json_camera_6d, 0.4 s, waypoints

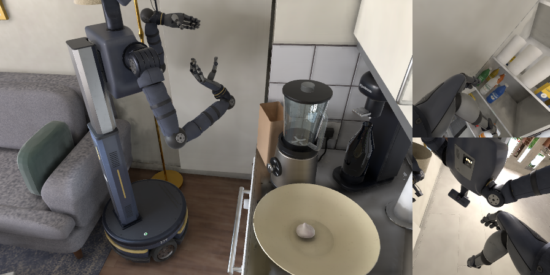R -7 -335 1308, -1 -91 -41, -95 14 -29, 88, tips 15 -5 124, 21 98 126, 4 98 125, -12 99 122, -27 97 106. L -81 -558 1485, 73 57 -37, -66 46 -59, 96, tips 15 12 123, 21 -106 124, 4 -106 125, -13 -107 122, -28 -104 102. Camera 1728, -5 -81 -59
{"right": {"position": [-0.007, -0.335, 1.308], "rotation": [-0.318, -0.384, 0.867, -0.948, 0.140, -0.286], "gripper": 0.088, "thumb": [0.015, -0.005, 0.124], "index": [0.021, 0.098, 0.126], "middle": [0.004, 0.098, 0.125], "ring": [-0.012, 0.099, 0.122], "little": [-0.027, 0.097, 0.106]}, "left": {"position": [-0.081, -0.558, 1.485], "rotation": [0.164, -0.682, -0.713, -0.660, 0.461, -0.593], "gripper": 0.096, "thumb": [0.015, 0.012, 0.123], "index": [0.021, -0.106, 0.124], "middle": [0.004, -0.106, 0.125], "ring": [-0.013, -0.107, 0.122], "little": [-0.028, -0.104, 0.102]}}

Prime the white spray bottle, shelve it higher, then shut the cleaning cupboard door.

{"right": {"position": [0.049, -0.289, 1.326], "rotation": [-0.509, -0.649, 0.565, -0.770, 0.050, -0.636], "gripper": 0.086, "thumb": [0.015, -0.004, 0.124], "index": [0.021, 0.097, 0.126], "middle": [0.004, 0.097, 0.125], "ring": [-0.012, 0.099, 0.122], "little": [-0.028, 0.099, 0.105]}, "left": {"position": [-0.081, -0.558, 1.485], "rotation": [0.163, -0.682, -0.713, -0.660, 0.462, -0.592], "gripper": 0.096, "thumb": [0.015, 0.012, 0.123], "index": [0.021, -0.106, 0.124], "middle": [0.004, -0.106, 0.125], "ring": [-0.013, -0.107, 0.122], "little": [-0.028, -0.104, 0.102]}}
